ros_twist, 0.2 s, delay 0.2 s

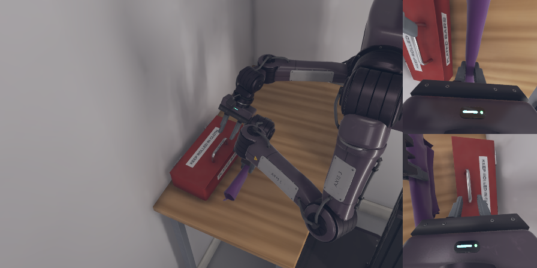R 507 48 149, 25 41 -88, 97 -5 26, 34. L 395 125 107, 22 -1 -97, -97 5 -22, 17. Base. Camera 29 834 1130, 41 -55 -73, -86 -49 -11

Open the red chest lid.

right_twist: {linear: {x: 0.000, y: 0.000, z: 0.000}, angular: {x: 0.00, y: 0.00, z: 0.00}}
right_gripper: {position: 0.034}
left_twist: {linear: {x: 0.001, y: -0.002, z: -0.001}, angular: {x: 0.00, y: 0.00, z: 0.00}}
left_gripper: {position: 0.009}
cmd_vel: {linear: {x: 0.000, y: 0.000}, angular: {z: 0.00}}
